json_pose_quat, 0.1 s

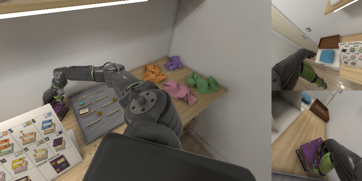R 603 -382 60, 3 -2 -100, 79 61 1, 14, tips 18 27 107, 18 66 108, 6 45 63, -10 43 56, -22 42 51. L 497 221 524, 0 0 -100, -100 0 0, 96, tips 15 12 123, 21 -106 124, 4 -106 125, -13 -107 122, -28 -104 102. Base. Head -75 45. Camera 45 -80 620, 18 -69 -70, -97 -26 0
{"right": {"position": [0.603, -0.382, 0.060], "rotation": [0.015, 0.439, 0.898, -0.002], "gripper": 0.014, "thumb": [0.018, 0.027, 0.107], "index": [0.018, 0.066, 0.108], "middle": [0.006, 0.045, 0.063], "ring": [-0.010, 0.043, 0.056], "little": [-0.022, 0.042, 0.051]}, "left": {"position": [0.497, 0.221, 0.524], "rotation": [0.001, 0.707, -0.707, -0.001], "gripper": 0.096, "thumb": [0.015, 0.012, 0.123], "index": [0.021, -0.106, 0.124], "middle": [0.004, -0.106, 0.125], "ring": [-0.013, -0.107, 0.122], "little": [-0.028, -0.104, 0.102]}, "base": [0.000, 0.000, 0.000], "head": [-1.309, 0.779]}

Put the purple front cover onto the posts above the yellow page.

{"right": {"rotation": [0.016, 0.439, 0.898, -0.002], "gripper": 0.013, "thumb": [0.018, 0.026, 0.107], "index": [0.018, 0.067, 0.108], "ring": [-0.011, 0.043, 0.056]}}
